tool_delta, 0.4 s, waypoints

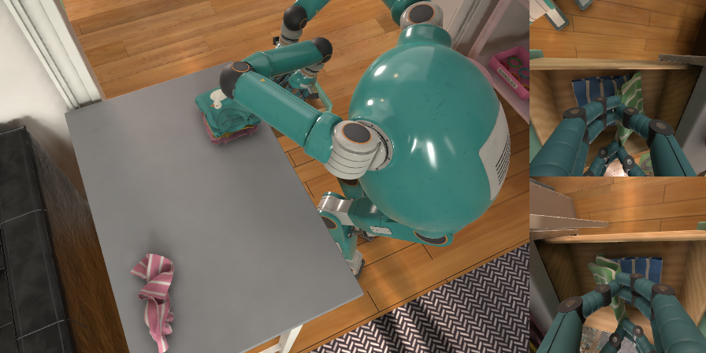R 59 1068 977, -20 96 -22, 88 27 39, 0, tips 0 -4 142, 12 5 145, -12 7 145. L 102 1068 895, -29 96 0, -88 -27 -39, 0, tips 0 3 145, 12 -4 145, -12 -5 147. Base. Camera 1740, 2 87 50, 100 -2 0

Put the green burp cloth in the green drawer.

R502538519488500502500t500516491i500487494m500485492 L503463519513500499500t500477485i500516492m500521488 B500500500
